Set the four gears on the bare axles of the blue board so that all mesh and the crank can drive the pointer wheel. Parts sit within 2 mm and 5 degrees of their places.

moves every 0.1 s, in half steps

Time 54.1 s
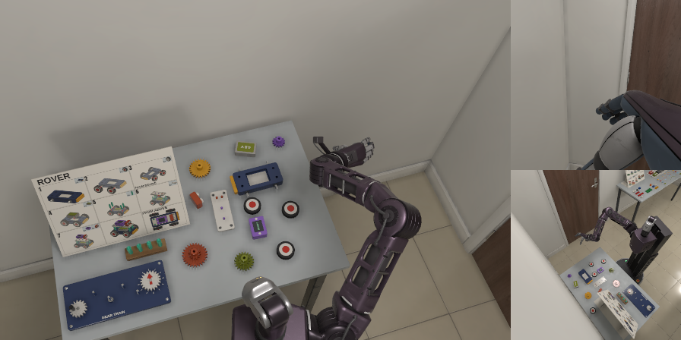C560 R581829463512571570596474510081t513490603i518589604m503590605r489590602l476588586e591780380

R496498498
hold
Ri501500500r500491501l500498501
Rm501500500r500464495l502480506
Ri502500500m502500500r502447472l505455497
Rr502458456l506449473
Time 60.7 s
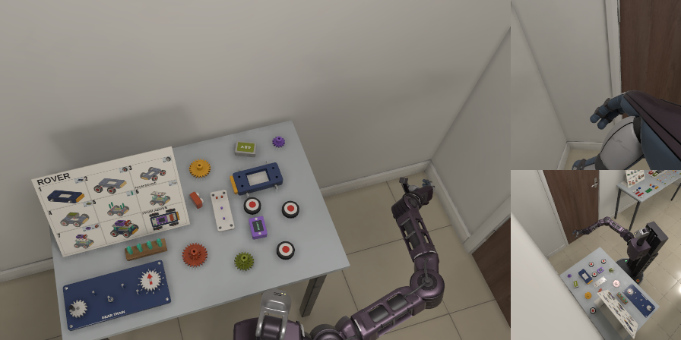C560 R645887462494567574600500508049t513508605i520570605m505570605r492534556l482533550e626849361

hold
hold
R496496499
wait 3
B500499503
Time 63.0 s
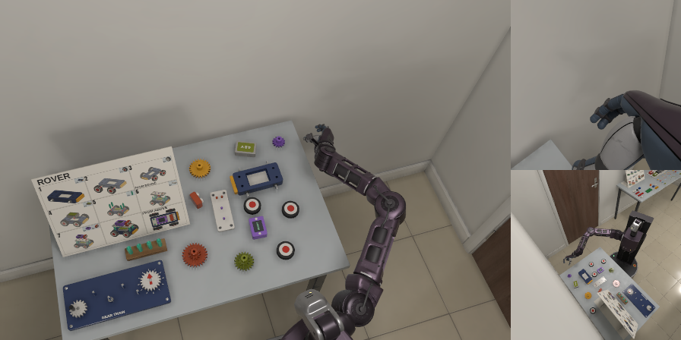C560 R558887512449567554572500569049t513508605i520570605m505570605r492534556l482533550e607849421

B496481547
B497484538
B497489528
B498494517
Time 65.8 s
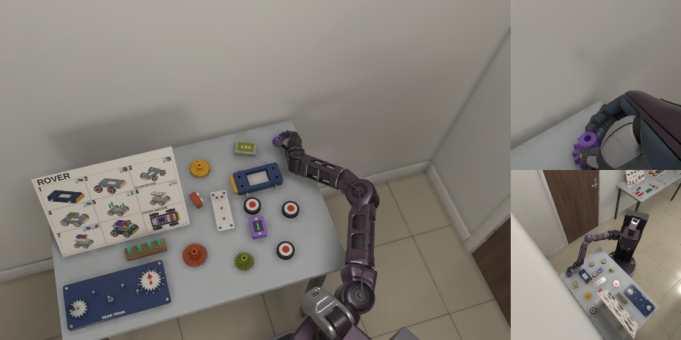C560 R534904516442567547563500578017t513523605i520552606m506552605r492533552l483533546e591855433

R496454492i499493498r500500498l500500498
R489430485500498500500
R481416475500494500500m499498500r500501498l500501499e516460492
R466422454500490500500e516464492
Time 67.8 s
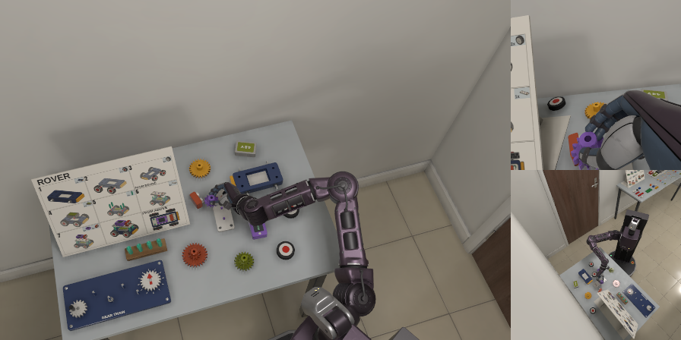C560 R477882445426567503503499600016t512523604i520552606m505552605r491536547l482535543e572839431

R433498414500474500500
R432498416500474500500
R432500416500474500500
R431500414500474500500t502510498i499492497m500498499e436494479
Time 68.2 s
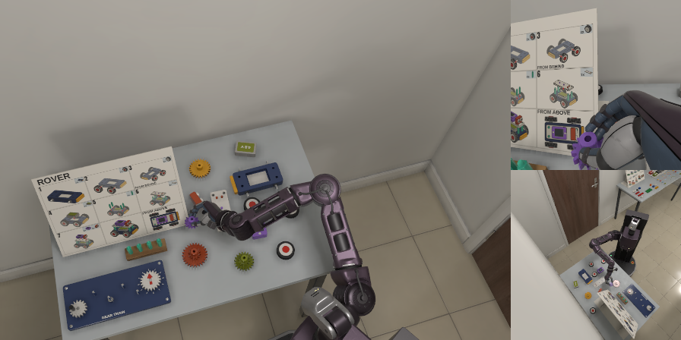C560 R460882424427567487481499598016t513523604i520552606m505552605r491536547l482535543e558838428

R432498416500474500500e436496477
R431496414502476501500t502509498e435498474
R432498416500476503500t502510498e436498469
R432500416499476502500t503511497
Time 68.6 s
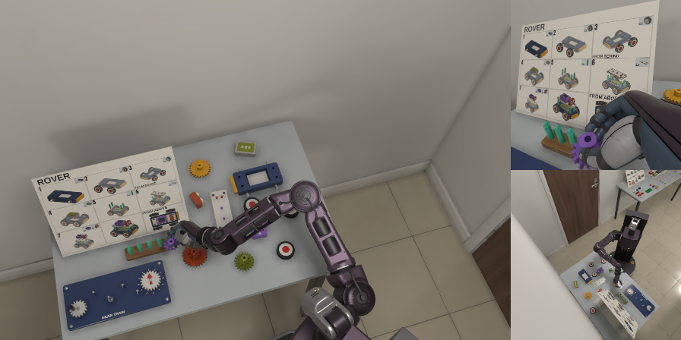C560 R445882405431567473464499593016t512523605i520552605m505552604r491536547l482535543e544837422

R433500414500478500500t503512496i499491497m500497499
R432500413500478500500t503513496
R432502416502478501500
R438512422502482501500
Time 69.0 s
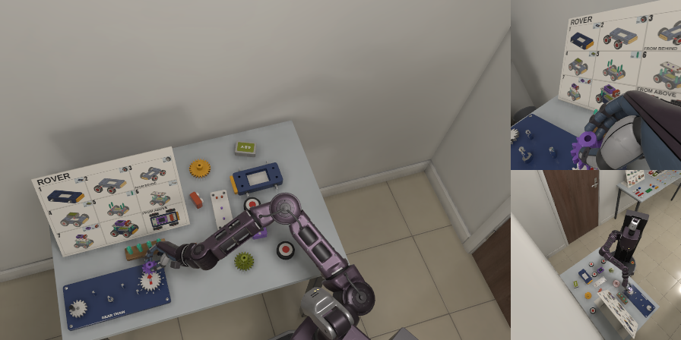C560 R431882387436567462448499586016t513523604i521552605m505551604r491536547l482535543e529839413

R446522430499484502500t502512497
R461526451499488502500e461522468
R477524469500494500500e475516477
R490514483t502511498m500498500e486510488
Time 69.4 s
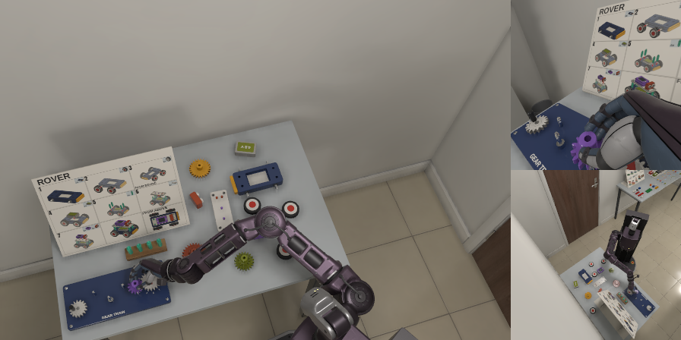C560 R422887375440567457441499581016t513523604i521552605m505551604r491536547l482535543e520843406

Rt502509498i498492498m500499500e495506497
hold
hold
hold
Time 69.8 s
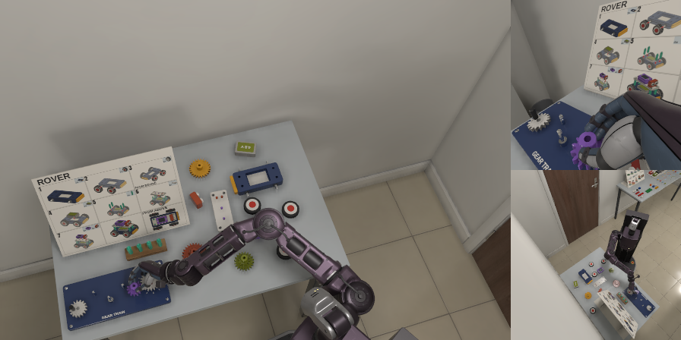C560 R421888375440567456441499581016t513523605i520552606m505552605r491536547l482535543e520844405

hold
R503500500
hold
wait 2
R501506498505500496500
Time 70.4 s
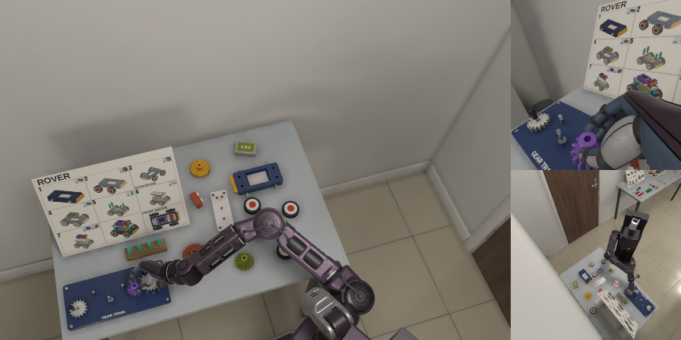C560 R421888375440567456441499581016t513523605i520552606m505552605r491536547l482535543e520844405

R501516498509500491500
R501520498507502490500
R501520498505502493500
R501518498
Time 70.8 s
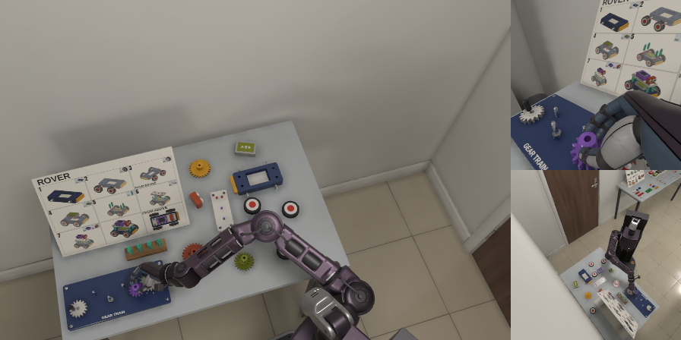C560 R422892375443572460442499581016t513523605i520552606m505552605r491536547l482535543e518844403

R501518498
R501522498
R501524498
R501522498
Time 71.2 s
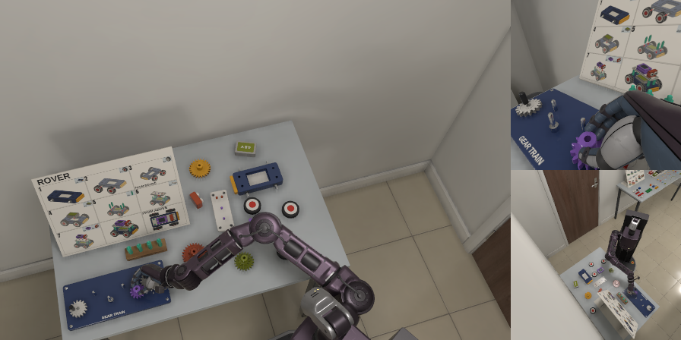C560 R422897375444572460442499581016t513523605i520552606m505552605r491536547l482535543e518847403

R501518498
R501516498
R501512498
R502506497
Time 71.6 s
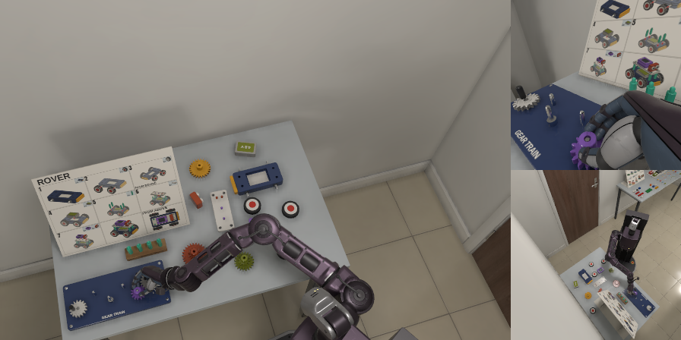C560 R422901375443572460442499581016t513523605i520552606m505552605r491536547l482535543e517850404

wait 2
R501498498t501506499i499494498
Rt500502500i500498500m500499500
R501496498t500499500i500501500m500501500
R501494498t500497500i500503500m500503500
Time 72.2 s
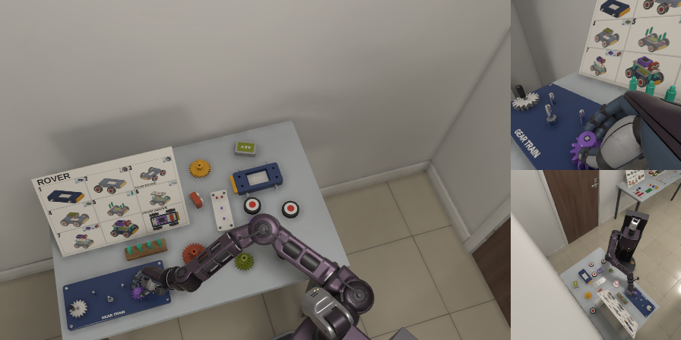C560 R422901375443572460442499581018t513522605i521553606m505552605r491536547l482535543e517850404

R504480501t500495500i500505500m500505500
R508460506t500485500i499518499m500517500r500500501l500498502e510462502
R516440516t500488500i499516499r500498505l500499502e522448511
R528432530501500498500i500510499r500499504l500499504
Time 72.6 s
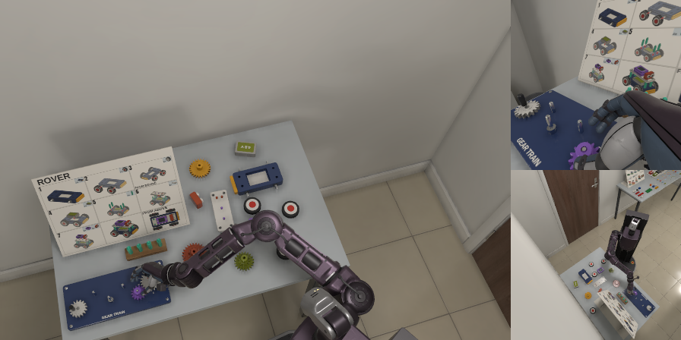C560 R423893377443572460442499581044t513510605i520568606m505566605r491535549l481534545e520843405

R545440551501502498500
R558460568r500500502
R566480576500504497500l500500501
R570492578500506497500t500501500r500500502l500500501
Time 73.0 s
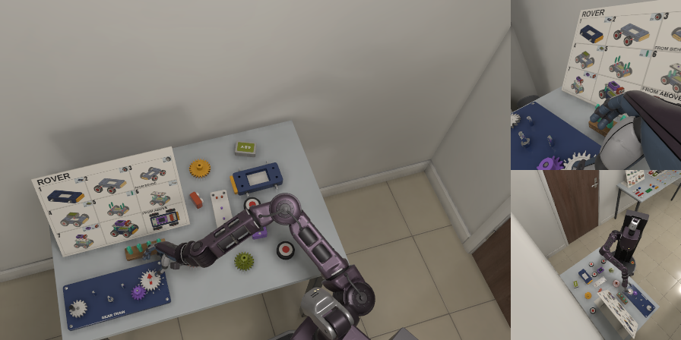C560 R433884389443573461443499582050t513508605i520571605m505570605r491534552l481534547e533836415

R570498578501506498500l501500501e577490547
R570498578501506498500r500500502l501500501e576492541
R570500578501508498500e581494538
R568500577501508498500l500500501e579496531
